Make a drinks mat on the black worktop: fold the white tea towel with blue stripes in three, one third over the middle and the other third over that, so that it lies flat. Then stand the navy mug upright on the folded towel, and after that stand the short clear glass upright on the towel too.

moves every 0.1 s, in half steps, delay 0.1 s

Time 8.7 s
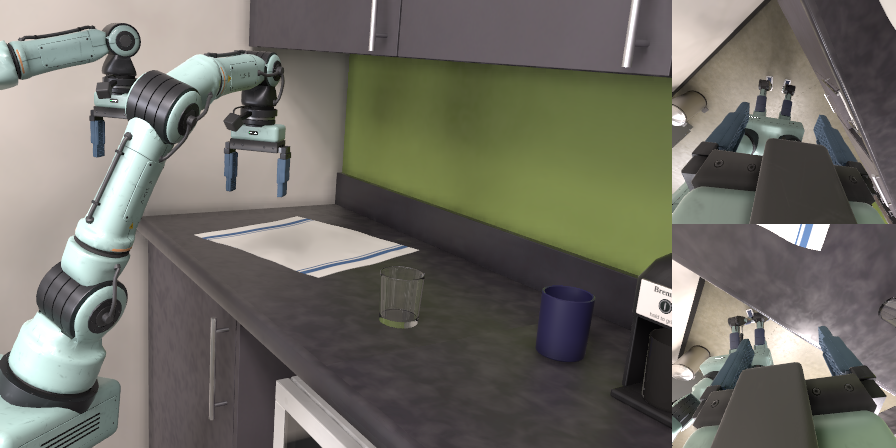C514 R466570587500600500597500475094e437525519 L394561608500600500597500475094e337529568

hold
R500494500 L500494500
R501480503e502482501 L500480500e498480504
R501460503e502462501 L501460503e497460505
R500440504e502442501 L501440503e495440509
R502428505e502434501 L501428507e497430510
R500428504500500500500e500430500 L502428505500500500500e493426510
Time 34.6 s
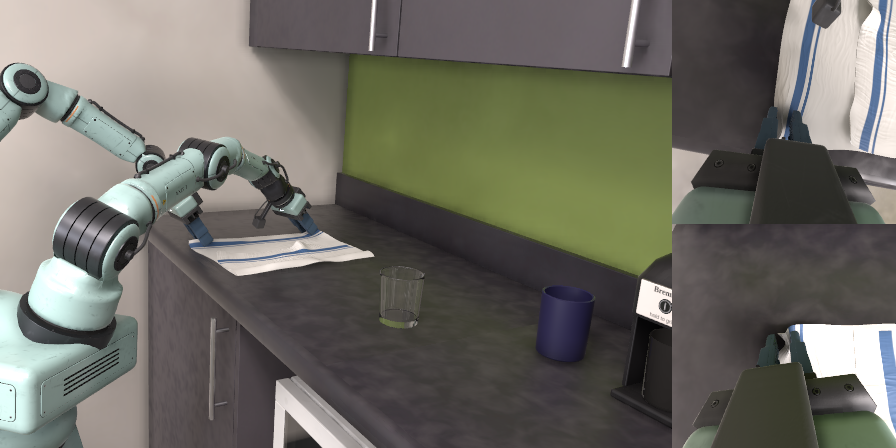C514 R490615694549570552574498433011e439558594 L431616653548582530557497418011e346530605

R519512485499500502495 L512508482499500502495
R517508486497502501495 L510506485499500502495e508498498
R512504491497502501500 L505502491e503500499
R507502495 L503498495e497500501
R505498498 L501496498e497500501
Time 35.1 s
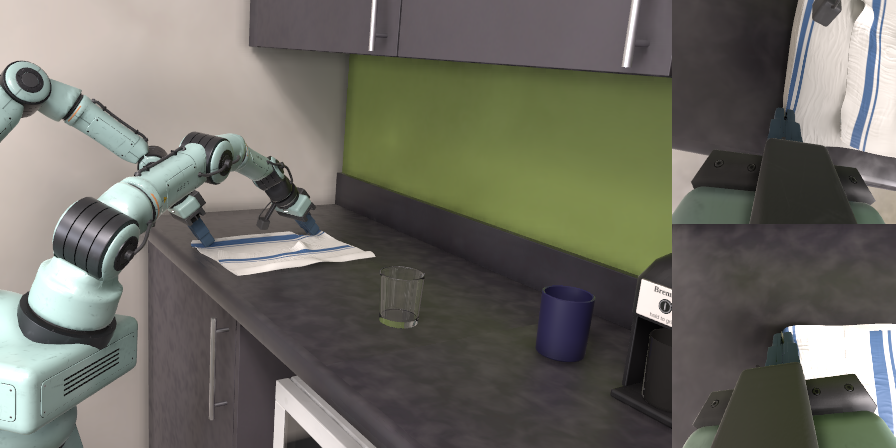C514 R492615692549571551574498433003e440556593 L432616651548582531557497418003e347529604

Le497500501
hold
hold
hold
R501482489 L509480496
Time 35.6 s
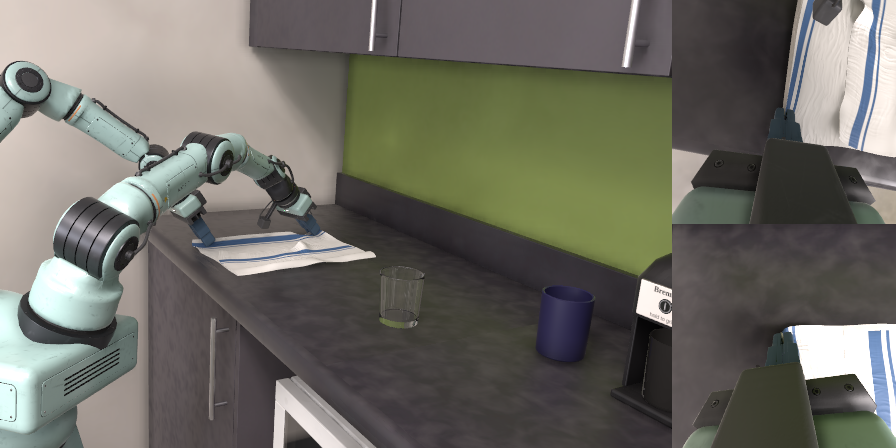C514 R493615692549571551574498433003e440556593 L433615651547583530557497418003e347529604

R503462474 L521462491
R504440459 L536440483
R506428446 L547430475
R514428435500502500500 L556428464502500501500
R525432427501504503500 L561432451
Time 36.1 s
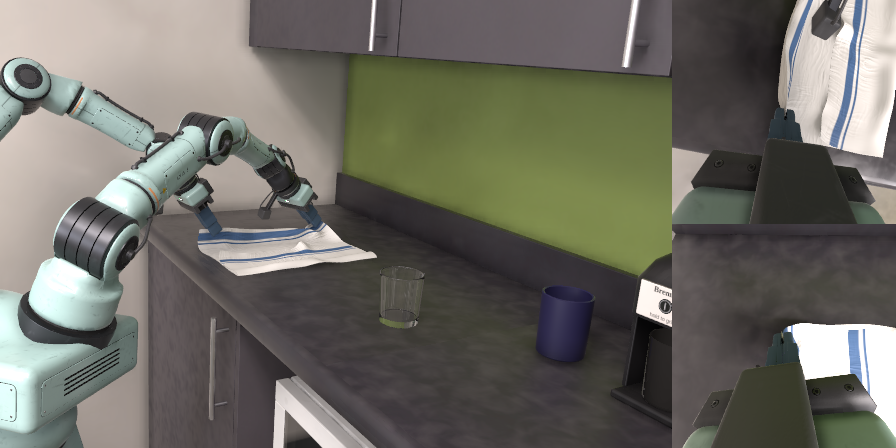C514 R494605685549571551574498433003e440542587 L439605648547583530557498418003e349527601

R542444418 L561442433
R554458413501504503500 L561456420502500501500
R562478411 L562478411
R564500412502504501500 L560500410502500501500
R563522413 L561522412
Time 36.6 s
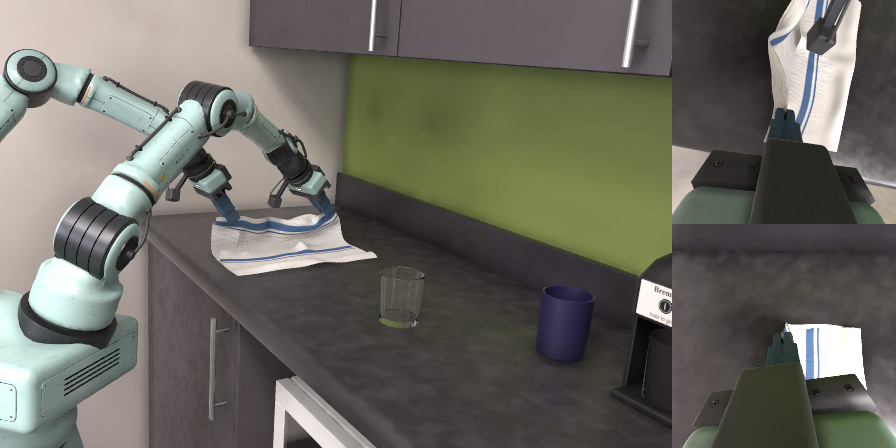C514 R503597668549571550572499431003e445529575 L451597633546583531557499418003e357523593

R558540418502504501500 L557540419502500501500
R551550427499504502500 L551550427
R544554435499504502500 L543554437
R536550449 L533548447
R530540462 L525542459e535512482
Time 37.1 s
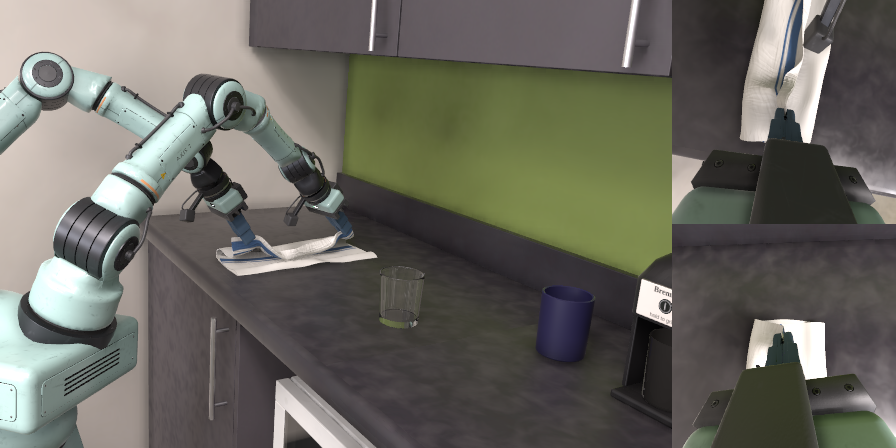C514 R513606654550571549570500429003e448527571 L460606619546583532557500418003e368524586

R520526476 L515528472e521508491
R511514488
hold
hold
hold
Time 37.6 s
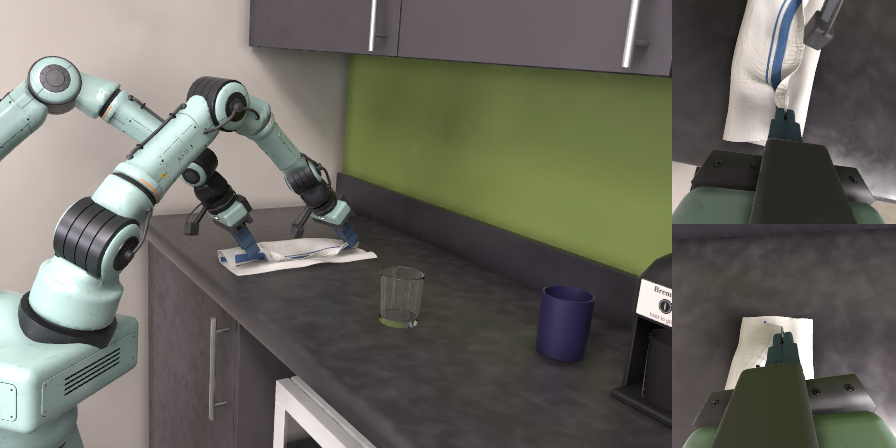C514 R516609651550571549570500429003e449527571 L462609616546583532557500418003e371525585

hold
R507502499 L497502494
R515504501 L491504486
R522506501 L491504479
R524504502500500500513 L490504476500500500513
R521504500 L495502479
R515502497500500500516 L497502485500500500516
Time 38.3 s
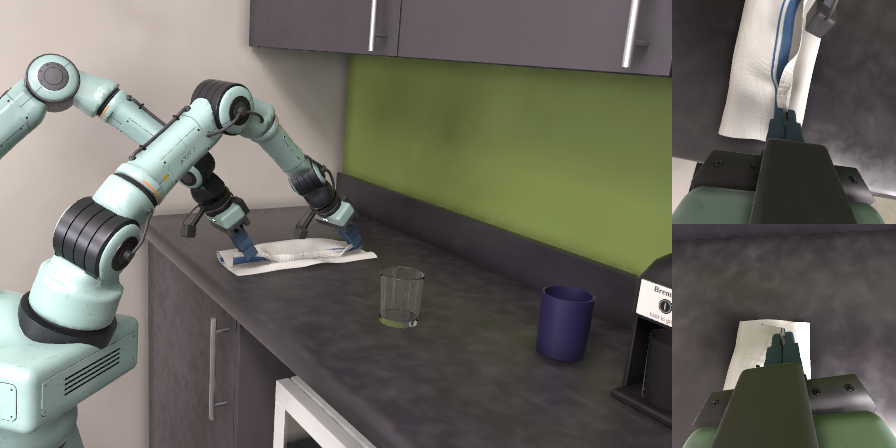C514 R519610651550571549570500429016e452529570 L461610612546583532557500418016e370523583

R515502490 L505502482
R515500481500500500508 L512500477500500500508
R519488474 L518488471
R521474470 L520474472
R515450476 L518450480
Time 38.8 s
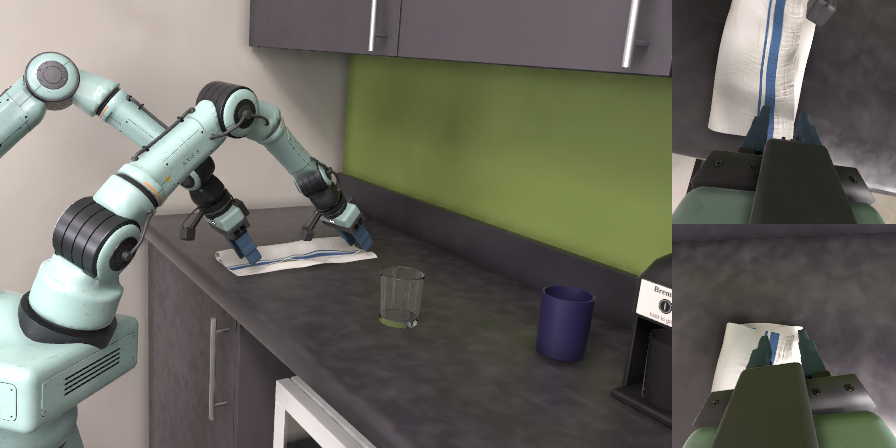C514 R522609649550571549570500429040e455529568 L463610609546583532557500418040e372523580

R505436487e513474455 L512434491
R501444494e507478465 L505444498
hold
R500486500
hold
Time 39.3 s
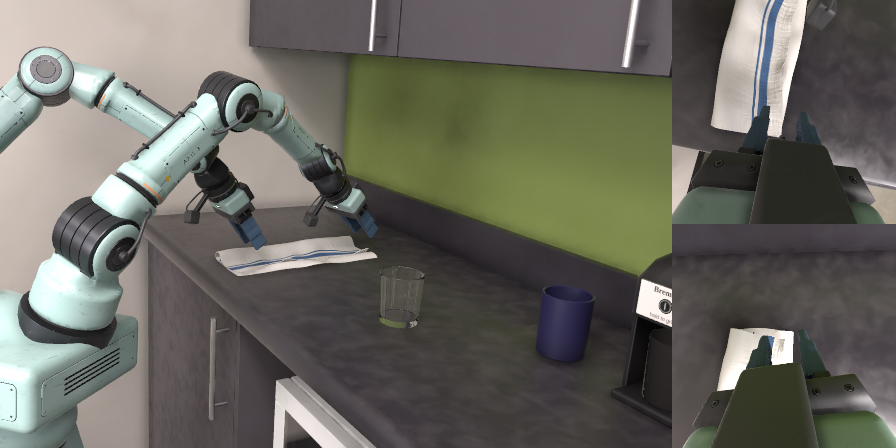C514 R523600646550571549570500429040e456525562 L464600607546583532557500418040e370521580

hold
hold
R467506507501504498540 L486504522502502496540
R432512513501508498540 L471512546506502492540
R392520524503512499537 L451520574508504489540
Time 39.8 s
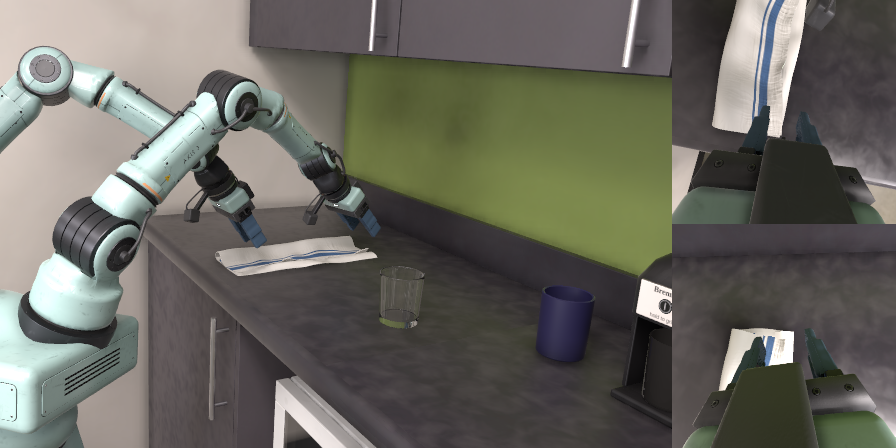C514 R520601647551571548569500428080e453524564 L463601609547582532557500418070e368520581

R375522526503514499500 L441528584509506487524
R389540517501514498500 L451548567507504488500
R412560507501512498500 L472568539505504491500
R449568498 L489572512
R478564495 L499562502e548514467
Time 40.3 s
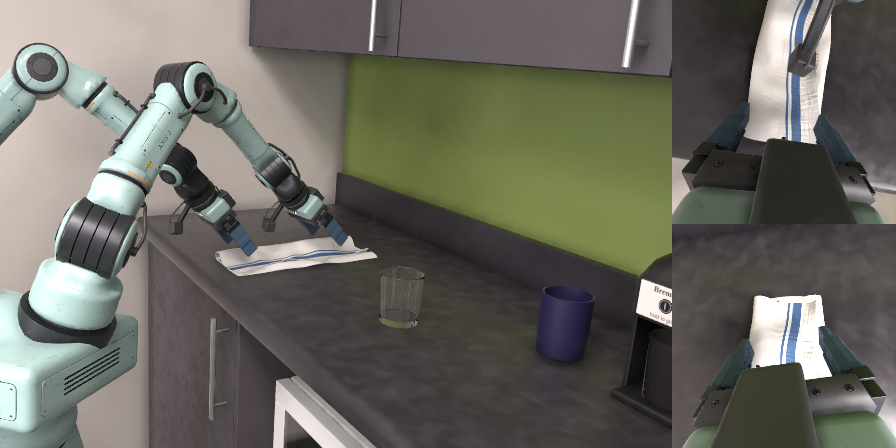C514 R500611650555570545563500422094e430523577 L455611620554577534554500416094e368520580

R496542495501502498500 L499538497e532510474
R499518497 L500516500
R500480500 L502478501
R504450505 L506450506
R530438525 L530436525
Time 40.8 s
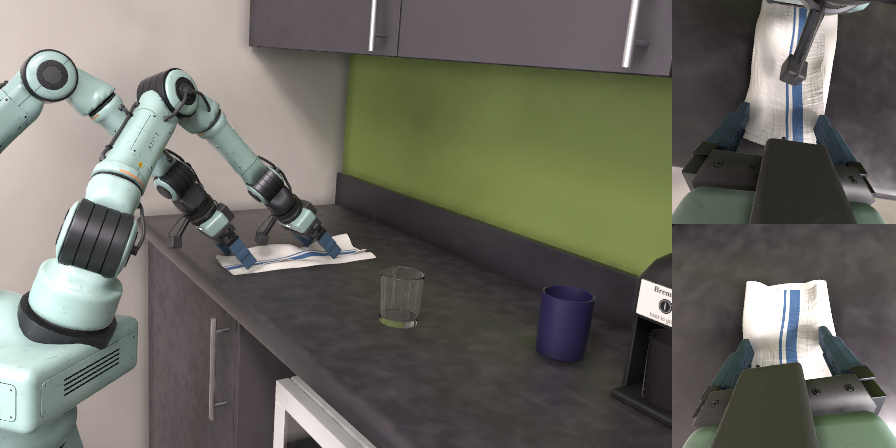C514 R500611650556570545563500422094e426525580 L456610621554576535554500416094e369520580

R557442546 L557442546
R581462564 L583464565
R594482571 L596486574
R585518553 L589520559
R567550532 L569548537
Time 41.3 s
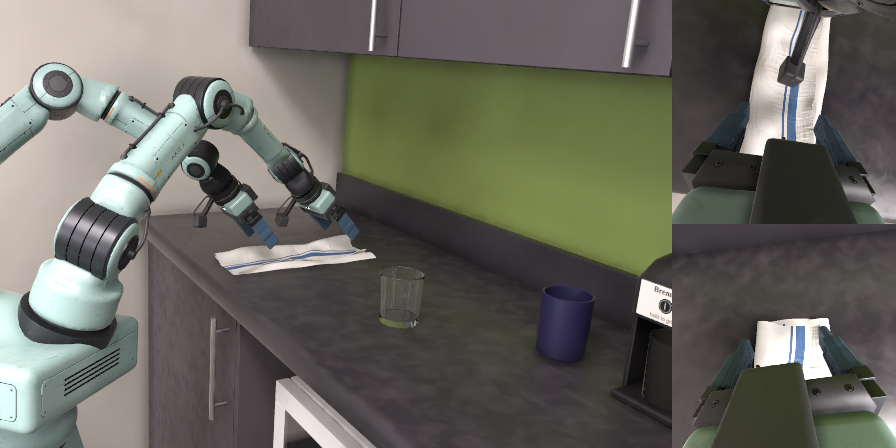C514 R513605660556570544563499422094e445531577 L470605631554577535554500416094e371532592

R542564511 L542564516
R520558504 L523558503
R506538501 L509540500
R501526498 L503522499
hold
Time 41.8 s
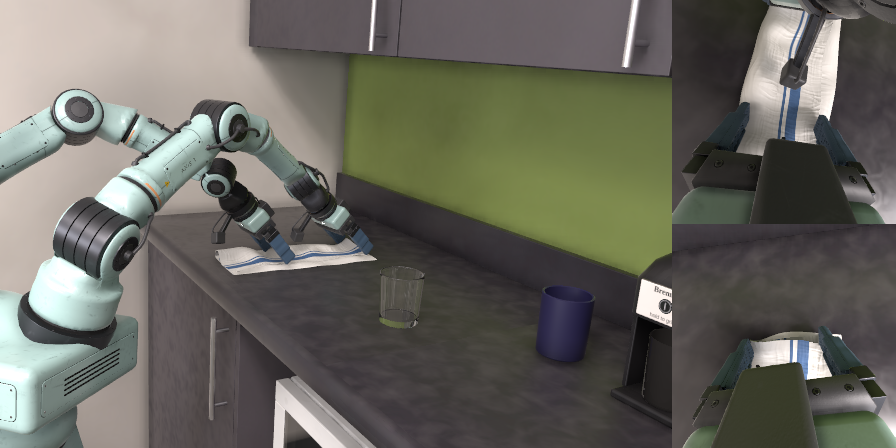C514 R518614662556570545563500422094e449538580 L475614633554576535554500416094e378540593

hold
hold
hold
R501474498 L500492500
R502442496 L500478500
R509402484 L500458500
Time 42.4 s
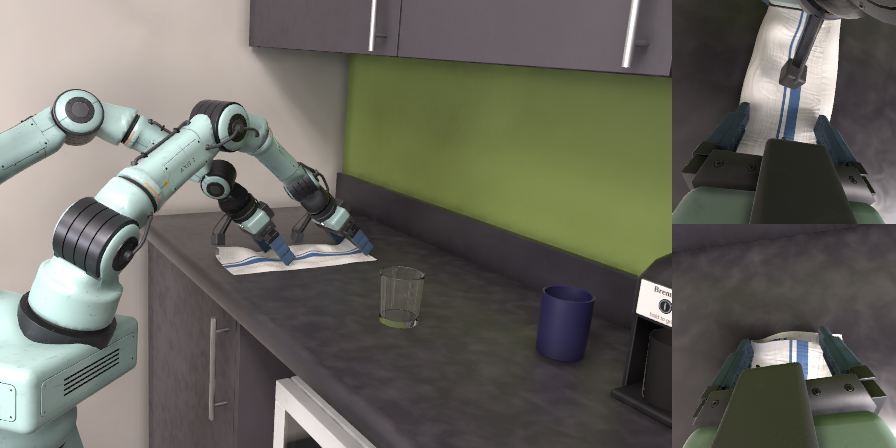C514 R518613661556570545563500422094e449537579 L475614633554576535554500416094e378540592

R515376467501502498500 L497440501
R525370445 L487432500
R533374427502504496500 L471434498499498502500
R543388407502504496500 L454442498498496504500
R548404394502506496500 L440454497498496504500
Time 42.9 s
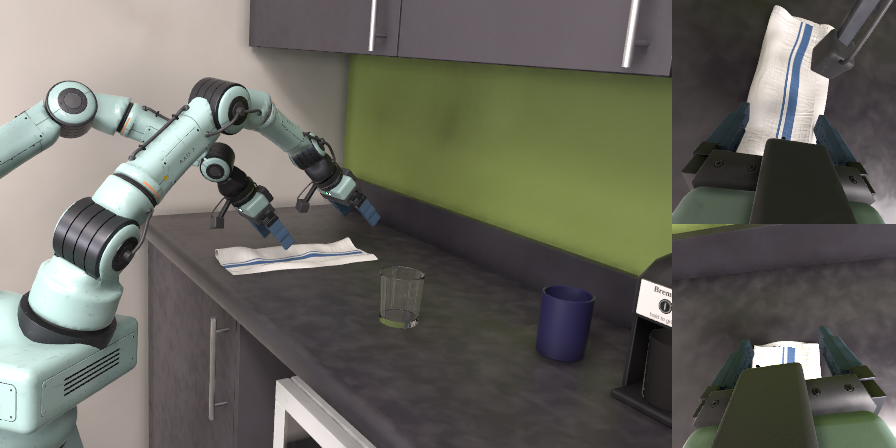C514 R522590653557569544562499421094e450524566 L473603633554577535555500416094e372534592

R555428380503506495500 L428466498497496505500
R560450371503506495500 L423472499495494504500
R564472364503506495500 L421474499495494504500
R566486361503506495500 L420474498495494504500e435456499
R564494360505506496500 L420476496497494505500e436458497
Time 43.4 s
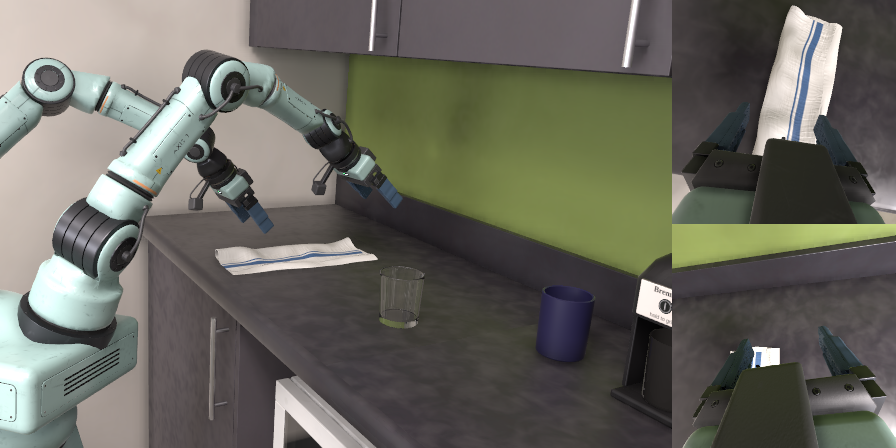C514 R533578630561566544559499419094e452514549 L459596633551579535557499418094e361524591

R565496358505506496500 L420476498
R564498360506508494500 L421476499497494505500
R563498361504508493500 L424476498
R558498372 L428478498495496504500
R551498384502506496500 L436480497496496503500
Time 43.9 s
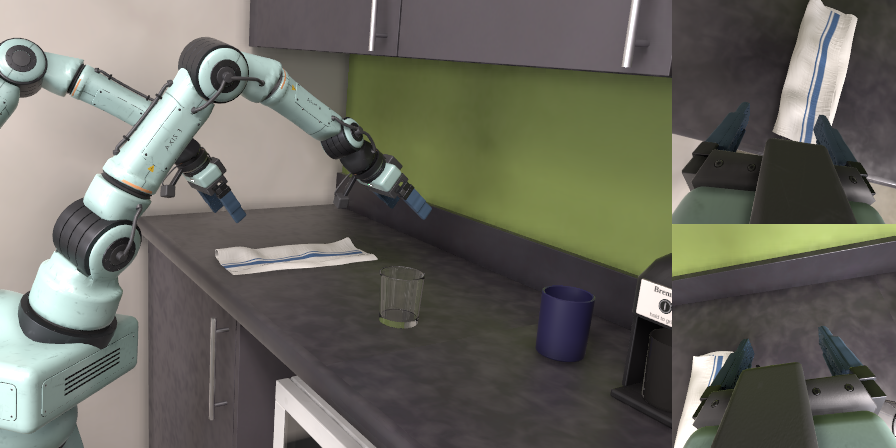C514 R547578600566562543555499416094e453511535 L443591632547581535560500420094e349516590

R547498396502504496500 L442482498496496503500
R543498407502504496500 L449484498498496504500
R543500412502504496500 L453484499498496504500
R540498417503504495500 L455486499498496504500
R539498414503504495500e511506458 L455484499
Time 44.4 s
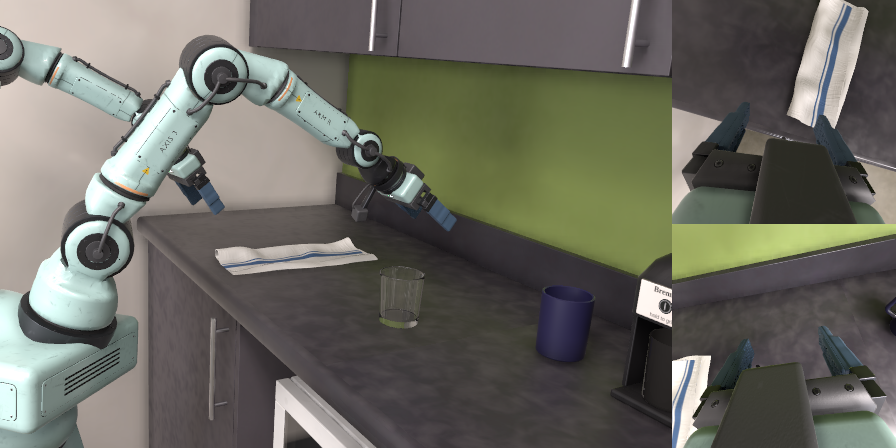C514 R555578583568560542552500415094e455511525 L433588632545582535562500422094e340512587

R540498413503504495500 L451486499498496504500
R543498407502504496500 L448484499
R549498397503504495500 L442482498496496503500
R555496382503506495500e518518437 L436480497496496503500
R559496368504506493500e520524429 L428478498495496504500
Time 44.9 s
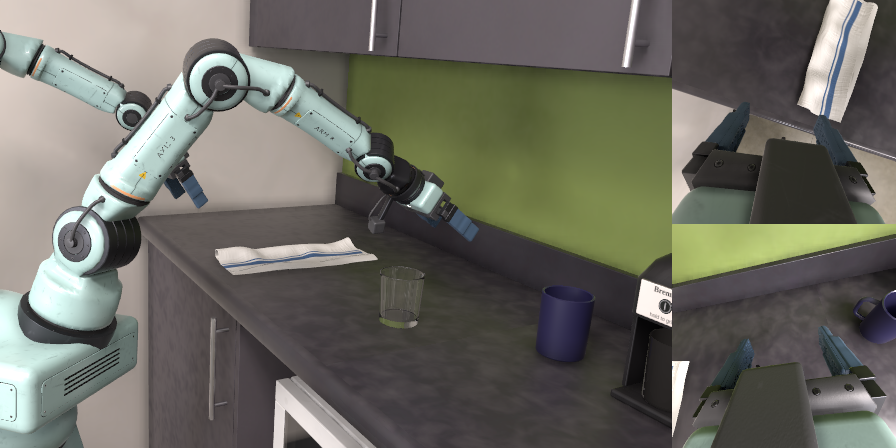C514 R564578564571557541550500413094e458513515 L422585632542584535564499424094e332509584

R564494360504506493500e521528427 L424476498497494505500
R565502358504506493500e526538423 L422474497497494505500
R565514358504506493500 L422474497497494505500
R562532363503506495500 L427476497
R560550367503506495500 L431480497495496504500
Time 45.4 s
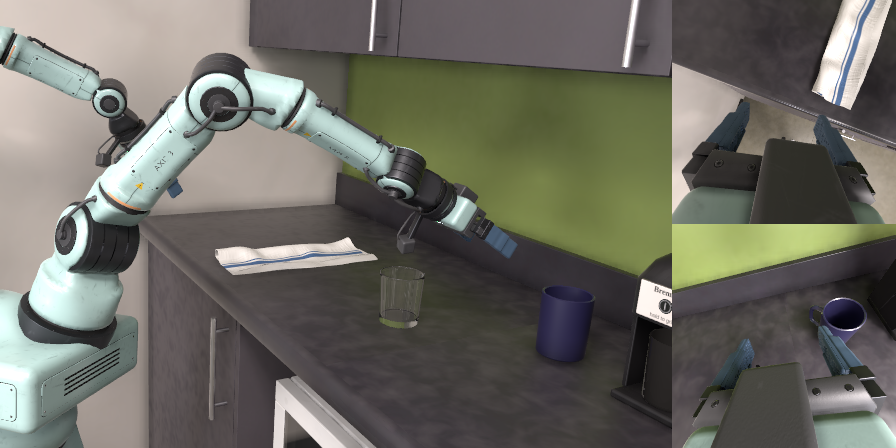C514 R576579537575553539546500411094e463521501 L407580631539585535567500426094e321506578

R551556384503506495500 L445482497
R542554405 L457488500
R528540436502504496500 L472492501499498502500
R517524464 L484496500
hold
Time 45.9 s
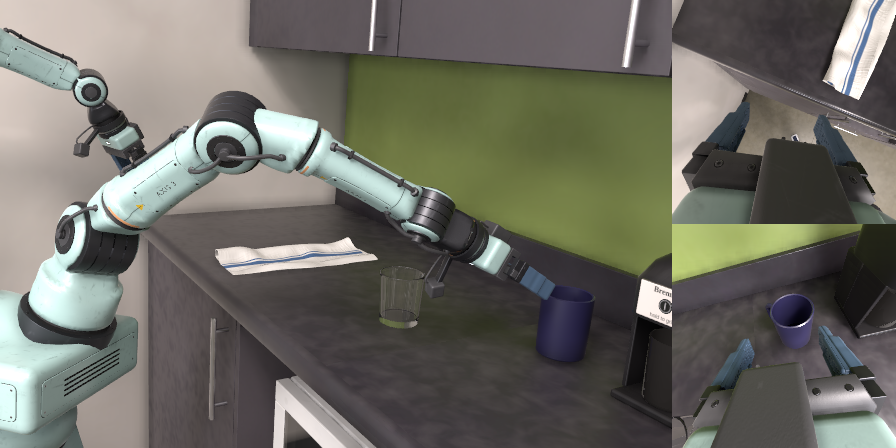C514 R584587520578551538544500410094e469532489 L399577631537586534568500427094e316505573

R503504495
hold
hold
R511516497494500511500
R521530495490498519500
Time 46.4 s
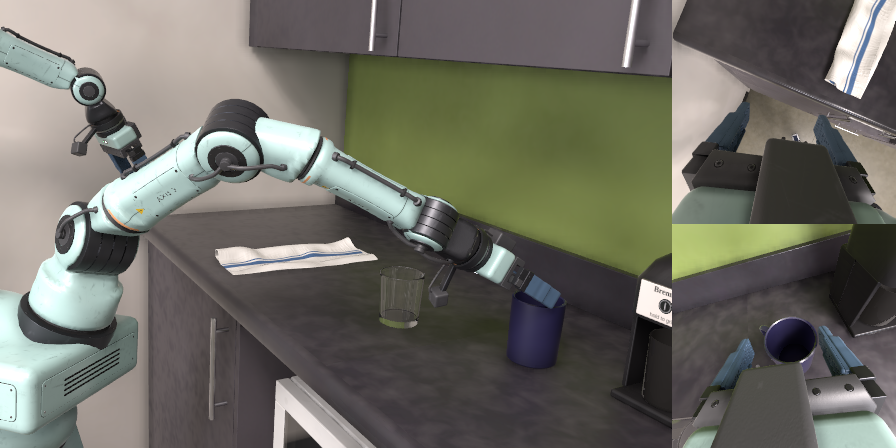C514 R585589518578551537543500410094e469533489 L398577631537587534568500427094e316504573

R533546502484496530500
R538556509484498534500
R537558515484498530500
R533554518489500521500
R530544516
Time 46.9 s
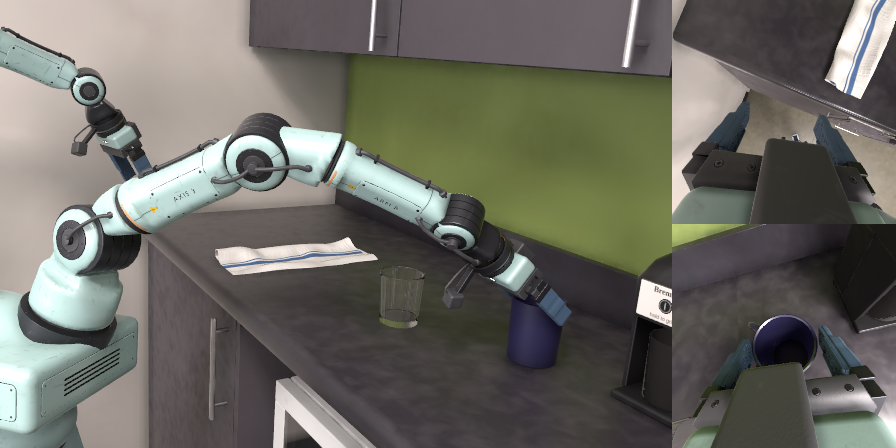C514 R591598519566567533545500411094e480541503 L398577631537586534568500427094e316504573

R528536515
R520524509
hold
hold
R502502501
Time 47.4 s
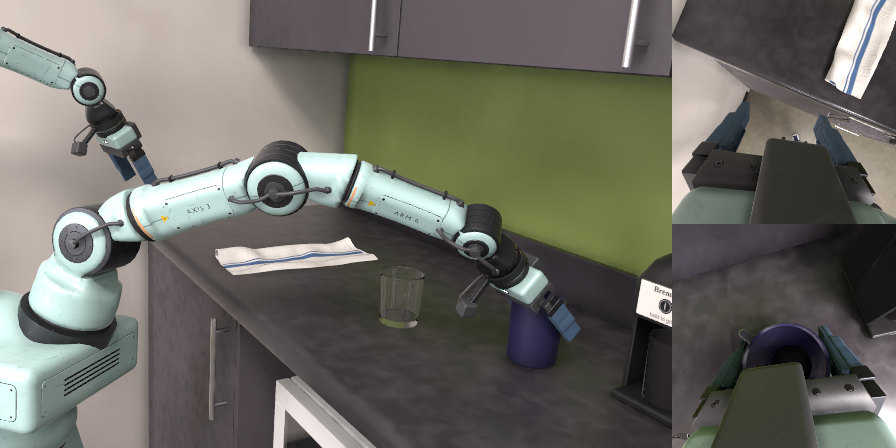C514 R595603521564570532545500411094e484548506 L398577631537586534568500427094e316504573

R502502501
hold
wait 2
R502502501500500500460
R502502501500500500460
R502502501500500500460
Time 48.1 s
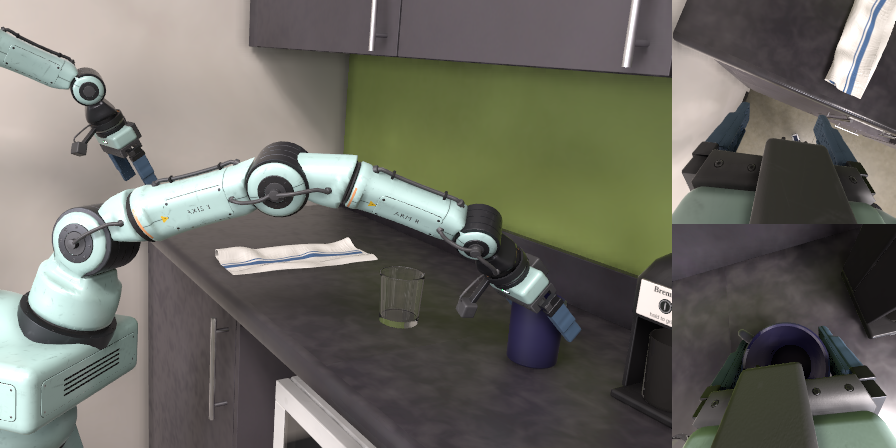C514 R595603521564570532545500411086e484548506 L398577631537586534568500427094e316504573

R502502501500500500490
R500502500500500500490
R500502500500500500490
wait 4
R501470503
R496438507
R483404527498498499500
R464386551498496499500
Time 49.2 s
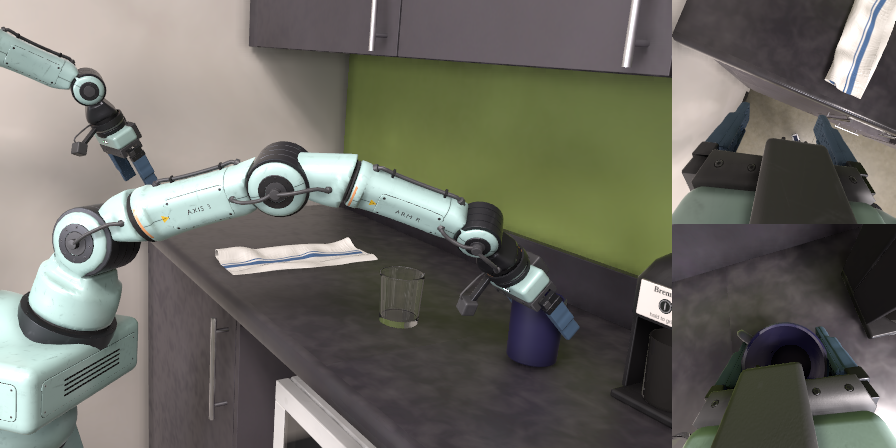C514 R595599522564570532545500411086e483545507 L399577631537587534568500427094e316504573

R443390581500494500500
R431404599500492500500
R421428612500490500500
R415450620500490500500
R409472626500490500500
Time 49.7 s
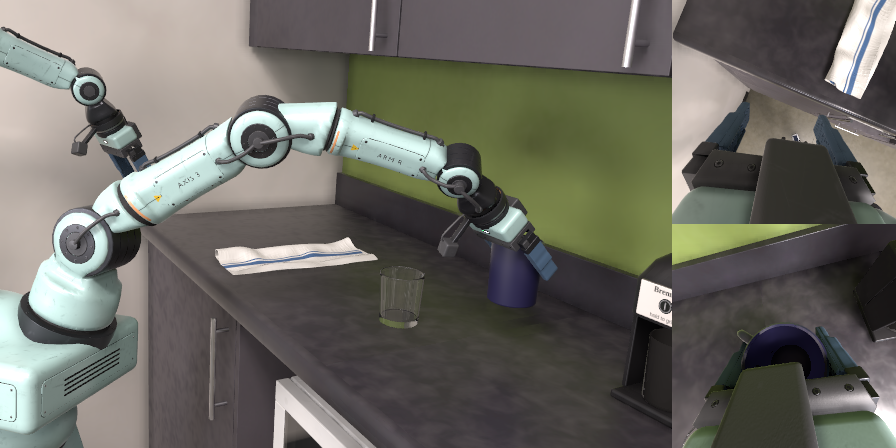C514 R584581538563570534549499413086e472526514 L398577631537587534568500427094e316504573

R406486629500490500500
R405494630502490501500
R408498630500490500500
R408498630500490500500
R408498630499488502500
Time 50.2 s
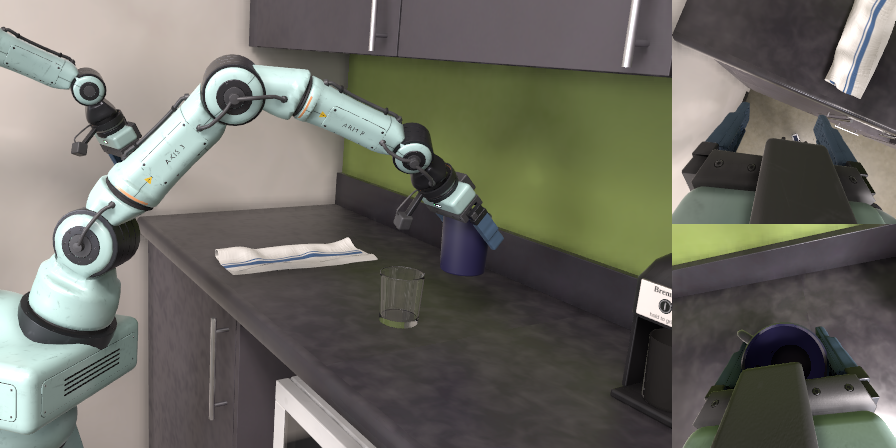C514 R564578566560570539555499416086e461515521 L398577631537587534568500427094e316504573

R408498630499488502500
R408498630502490501500
R408498630502490501500
R408498630502490501500
R408498630500490500500
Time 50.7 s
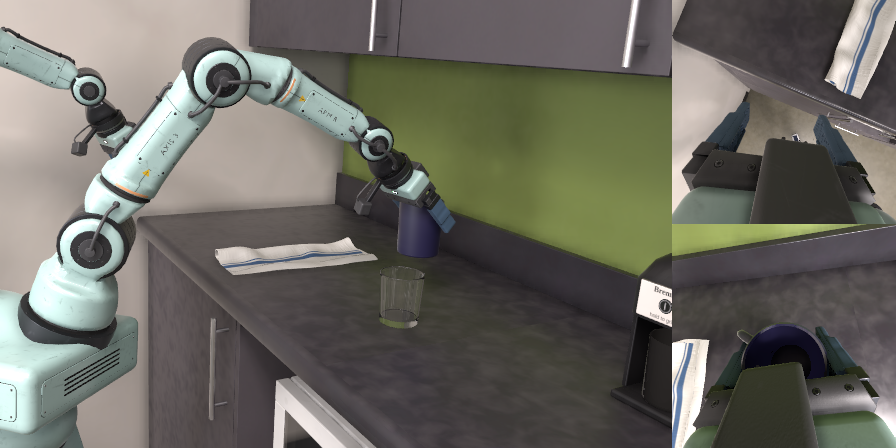C514 R548578589557570543560500420086e454511527 L398577631537587534568500427094e316504573

R408498630500490500500
R407498631500490500500
R405498630500490500500
R405498630500490500500
R408500630500490500500
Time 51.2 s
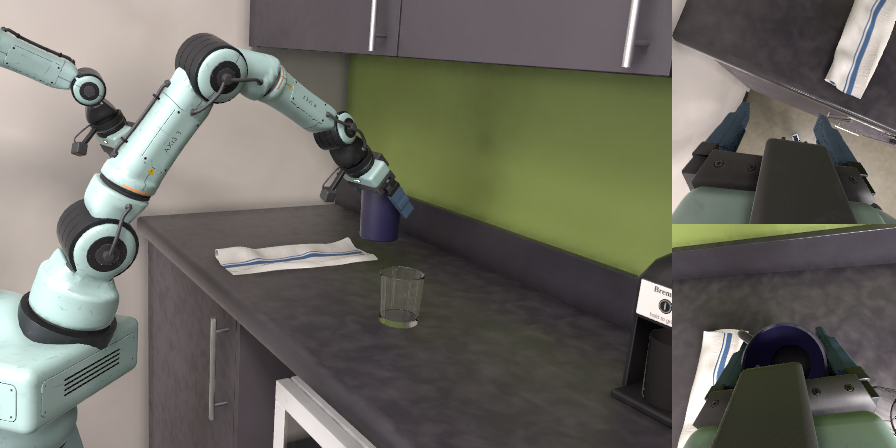C514 R530578614554570546565500424086e452511535 L398577631537587534568500427094e316504573

R408508630502490501500
R408520628502490501500
R411540623502490501500e510528571
R416560614500490500500
R428578600
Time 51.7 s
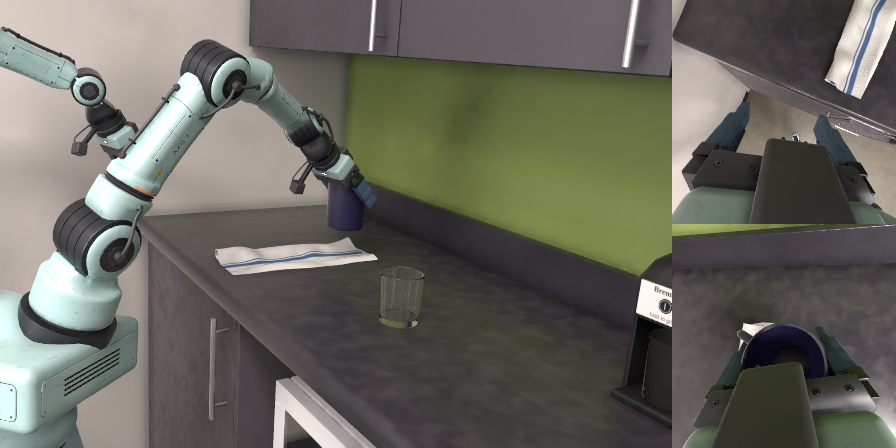C514 R511584641550570551571500429086e453515547 L398577631537586534568500427094e316504573

R440588581500494500500
R460588553
R477578526500496500500
R491560509
R496544500
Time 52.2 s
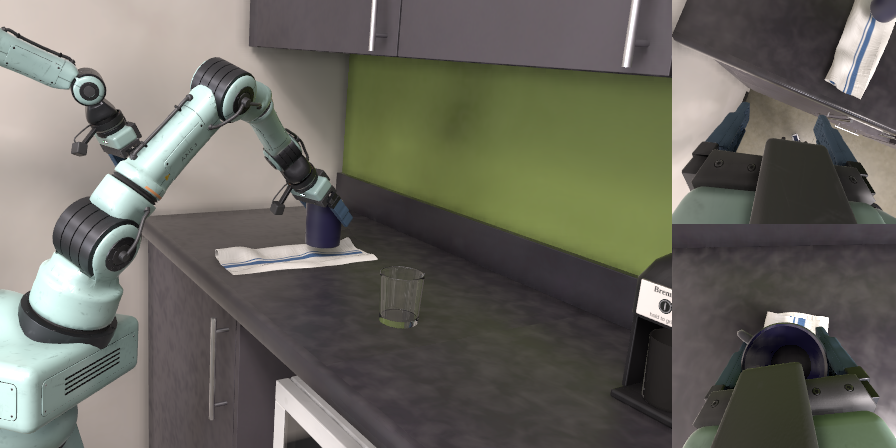C514 R504600652549570552573500432086e454521559 L398577631537587534568500427094e316504573

R498528499
hold
hold
hold
hold
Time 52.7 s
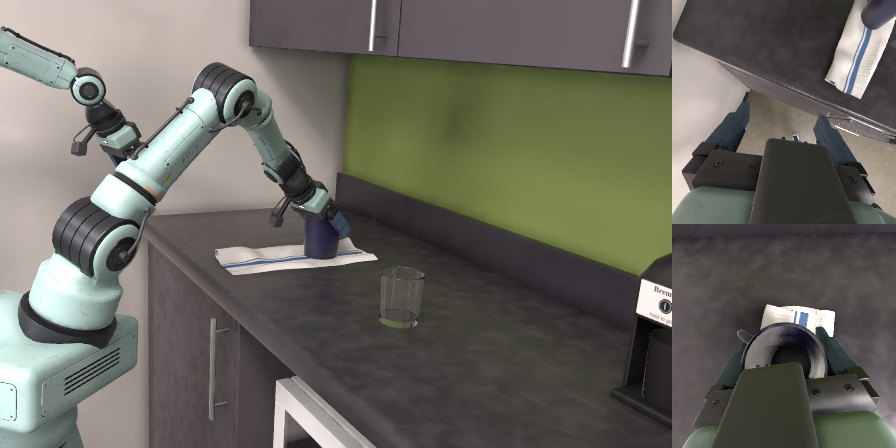C514 R503602652549570552573500432086e454522561 L398577631537587534568500427094e316504573

R500500500
R500500500500500500500
hold
hold
R500498500
hold
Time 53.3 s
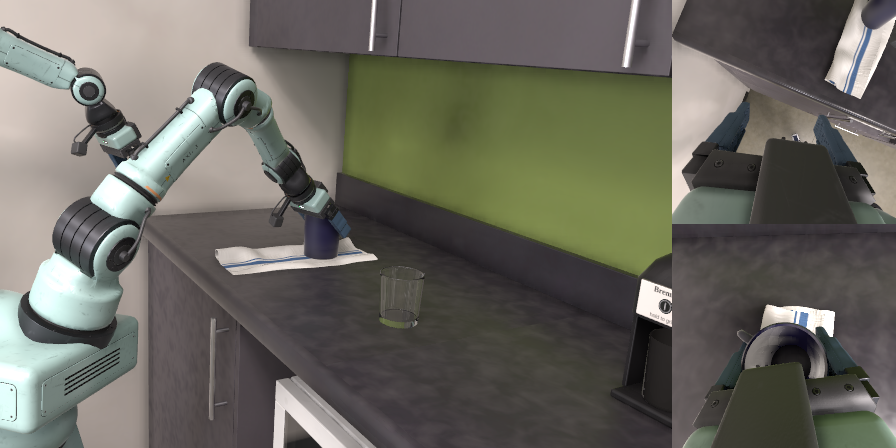C514 R503602652549570552573500432086e454522561 L398577631537587534568500427094e316504573

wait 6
R500500500500500500510
hold
hold
hold
hold
hold
R486484483
R471464469
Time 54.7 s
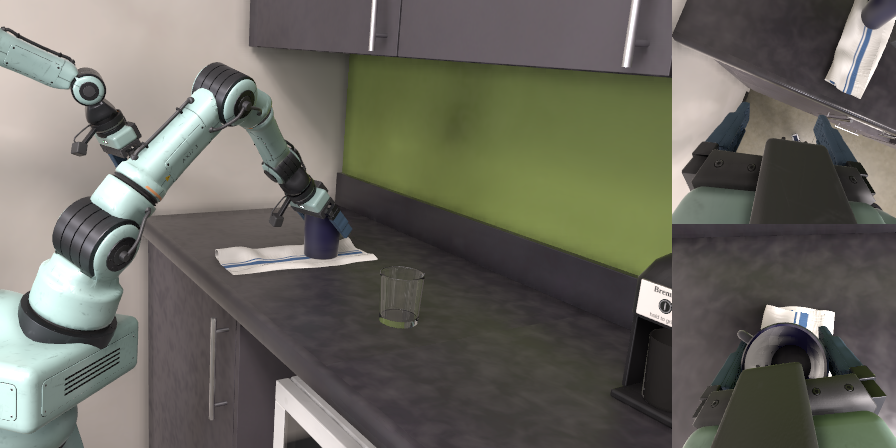C514 R503602651549570552573500432094e454522560 L398577631537587534568500427094e316504573

R454440450
R445426441
R441418436
R443418433
R455428423499504502500
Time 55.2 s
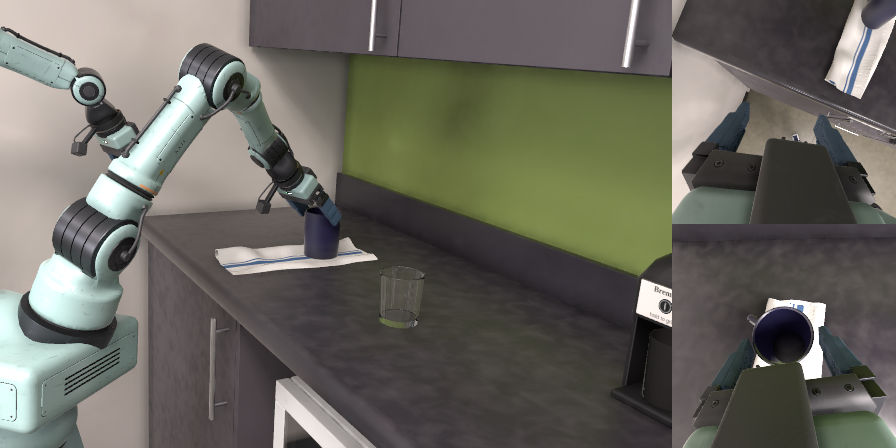C514 R495590642549570553573500432094e448511547 L398577631537587534568500427094e316504573

R473442411498506504500
R506466392494510506500
R535488376493514510500
R557504365492516511500
R565510362492516511500
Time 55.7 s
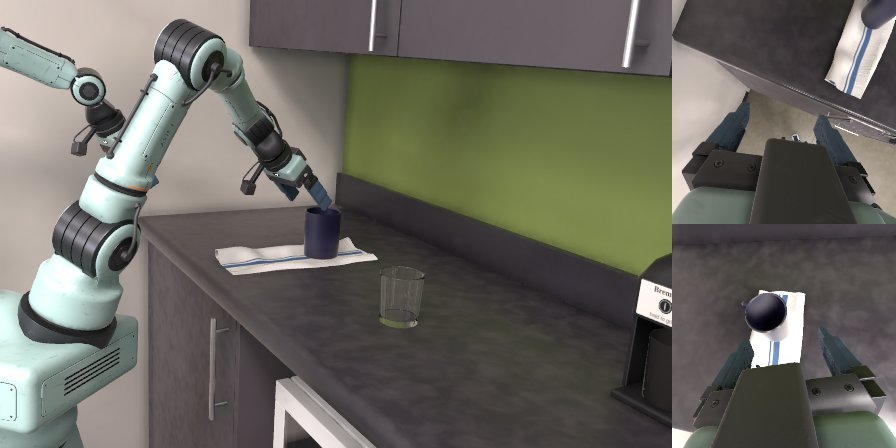C514 R494582620549573547569501427094e443505529 L398577631537587534568500427094e316504573

R568512362492518511500
R568512362493518510500
R566512361493518510500
R566510361493518510500
R566510361492516511500
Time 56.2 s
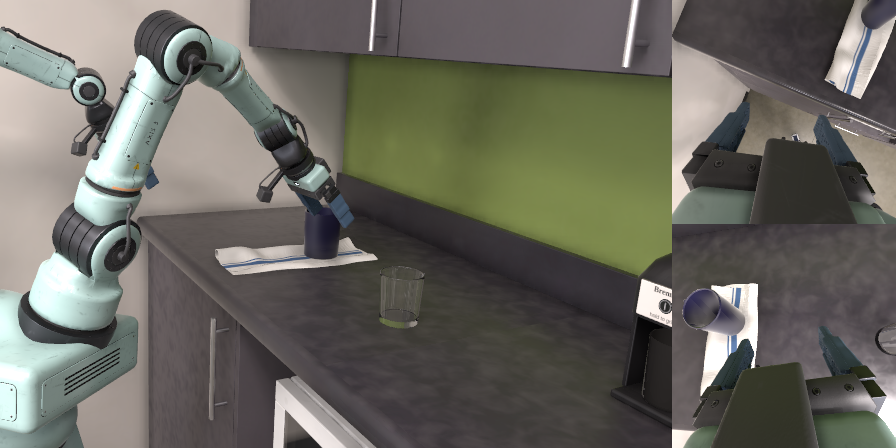C514 R507584593549579538560501420094e440503517 L398577631537587534568500427094e316504573

R567510359492516511500
R567512359492516511500
R566512361492518511500
R565514362492518511500
R563516366493516510500
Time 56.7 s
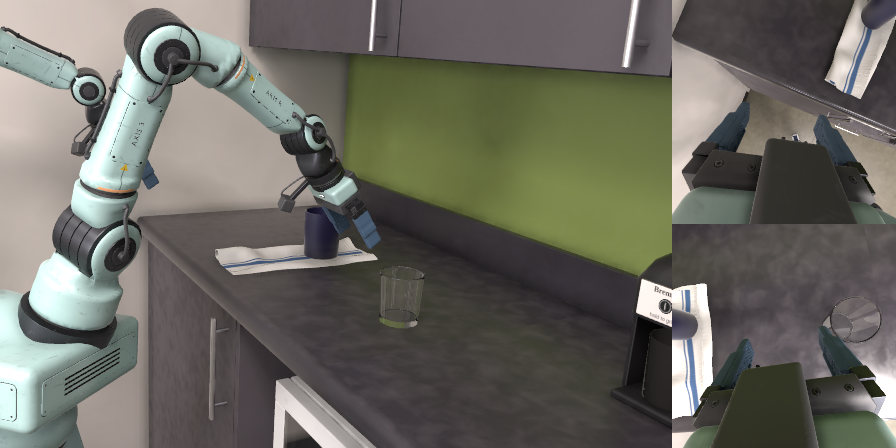C514 R519586569547583529551501414094e439503510 L398577631537587534568500427094e316504573

R554518383494514508500
R542516409494510506500
R528510444
hold
hold
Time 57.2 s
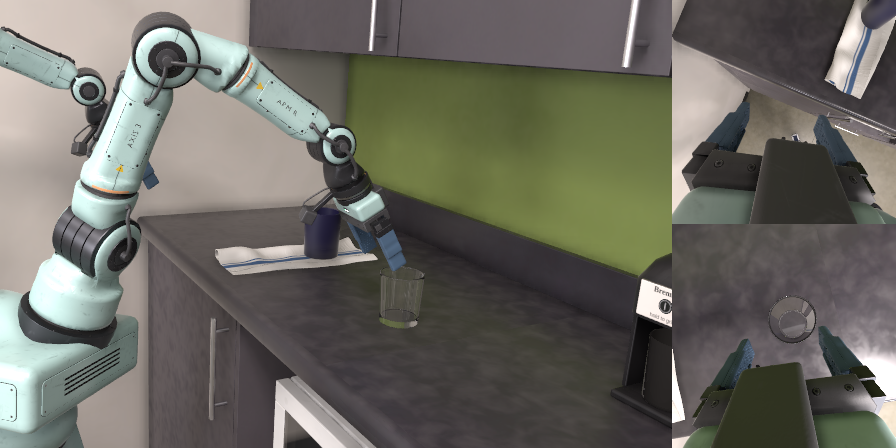C514 R528589549545587522544500410094e441504509 L398577631537587534568500427094e316504573

hold
hold
R510520503
R520538506
R529558509
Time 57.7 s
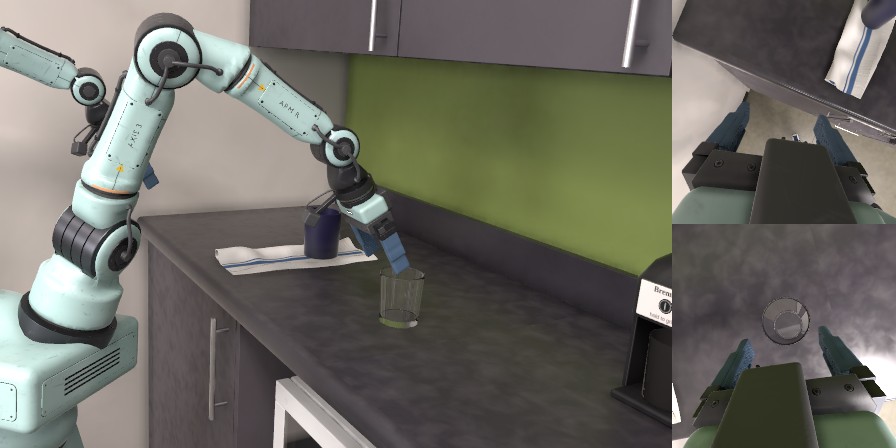C514 R529591549545587522544500410094e442505511 L398577631537586534568500427094e316504573

R534562514
R534560514
R534556514
R530552512
R528550511
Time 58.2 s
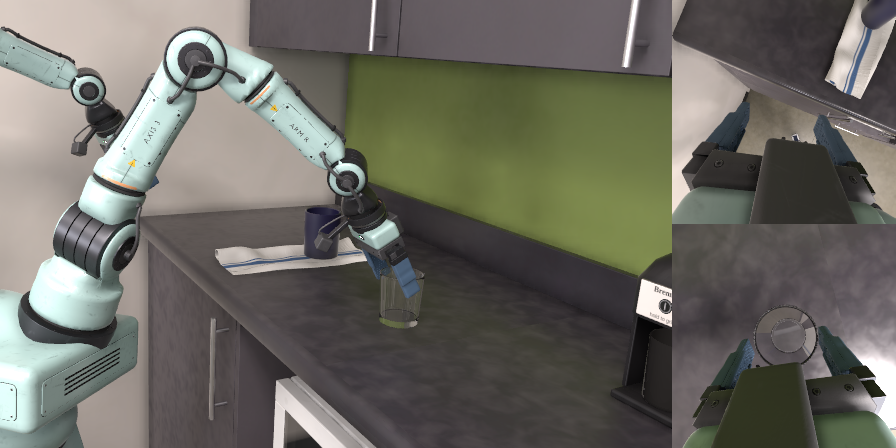C514 R536604552544587521544500410094e449508529 L398577631537586534568500427094e316504573

R520538509
R513524505
hold
hold
hold
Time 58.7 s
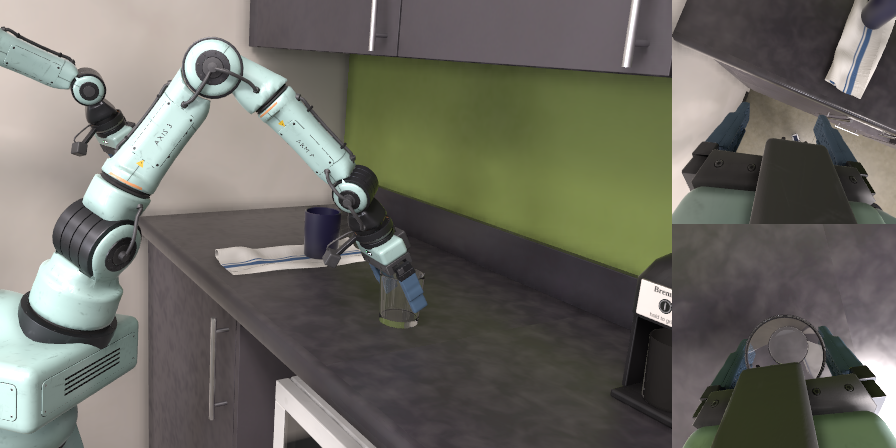C514 R538608553545587522544500410094e453511534 L398577631537587534568500427094e316504573

hold
R500500500500502500460
R500500500500502500460
R499500502500500500460
R500500500500500500490
R500500500500500500490
R500500500500500500490
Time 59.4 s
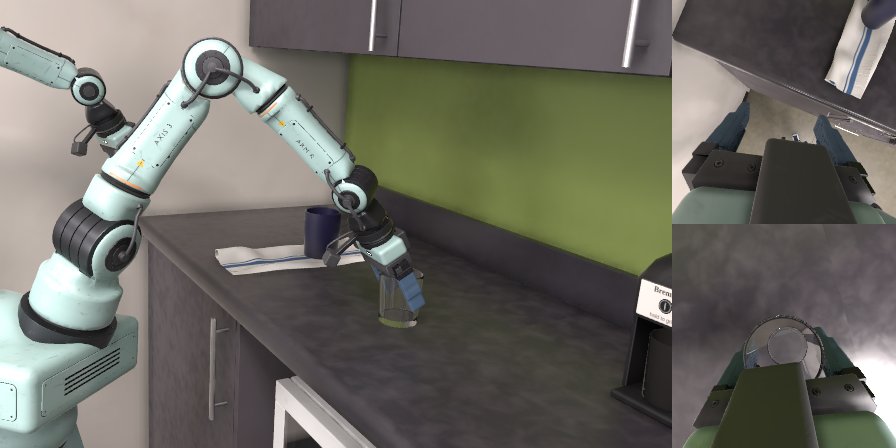C514 R538608553545587522543500410082e453511534 L398577631537587534568500427094e316504573

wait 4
R499468502
R494442506
R480430525500496500500
R457438547500492500500
R434460571500486500500
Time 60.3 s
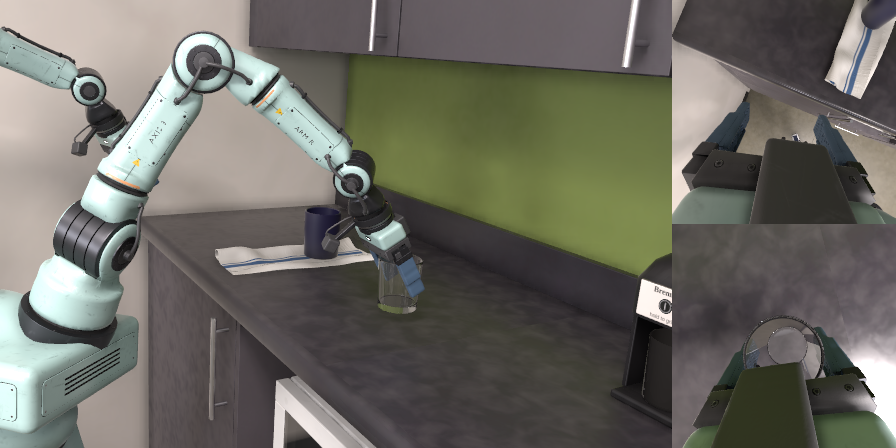C514 R536599556544587522545500411082e448507529 L398577631537587534568500427094e316504573

R418476594500482500500e481488426
R405490608500480500500e486494449
R399494616498480499500e487494477
R393494622501478498500
R394496620501478498500
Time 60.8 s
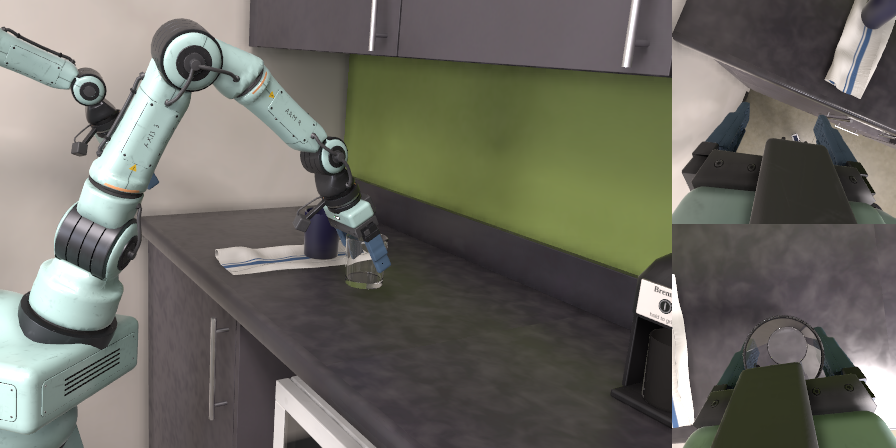C514 R518596575541587527556500417082e445505519 L398577631537587534568500427094e316504573

R395498619500478500500
R395498619500478500500
R394498618500478500500
R394496618502478501500
R394498618500478500500
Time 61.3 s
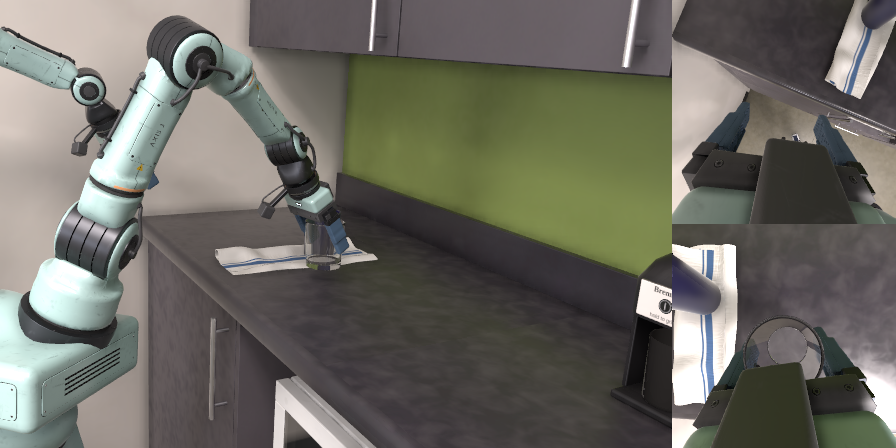C514 R498596599537587533567500426082e444505525 L398577631537587534568500427094e316504573

R394498618500478500500
R394498618500478500500
R394498618500478500500
R400508610502480501500
R410522599502482501500
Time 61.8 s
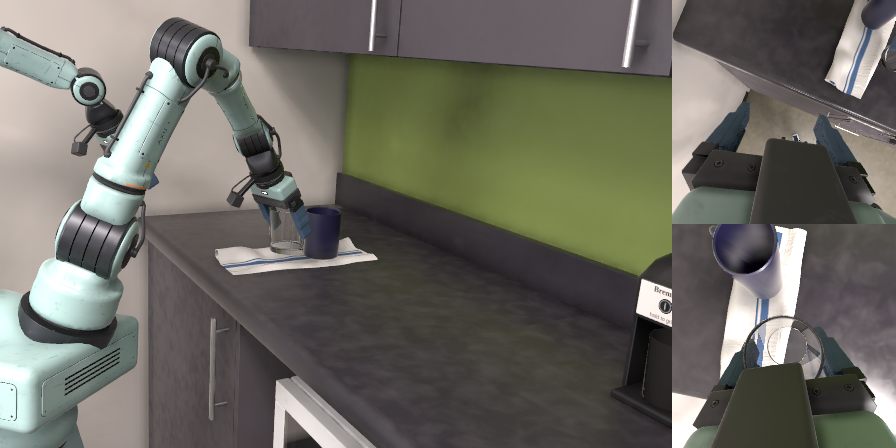C514 R476596623531587538578500437082e442506538 L398577631537587534568500427094e316504573

R433538573502486501500
R458550543
R483552518500496500500
R495546504
R497532501
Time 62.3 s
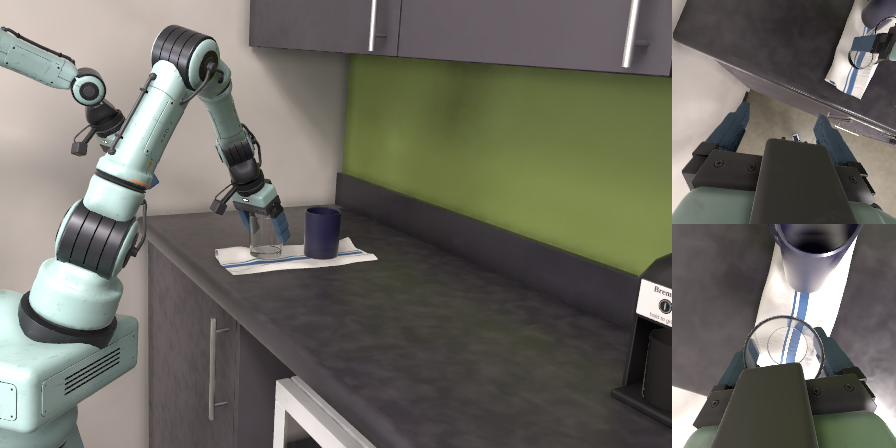C514 R469605631529587540581500441082e439508549 L398577631537587534568500427094e316504573

R498518499
hold
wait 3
R500498500500500500500
hold
hold
